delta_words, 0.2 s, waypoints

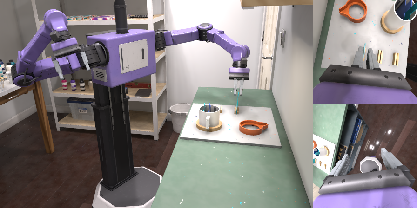R -327 271 1040, 30 90 -31, -93 21 -28, 94. L 378 471 1274, -15 82 -55, -96 0 26, 16. Base. Camera 584, -2 37 93, 100 4 0

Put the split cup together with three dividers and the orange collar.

R away 1 L down 1 tipaway 0 B500500500
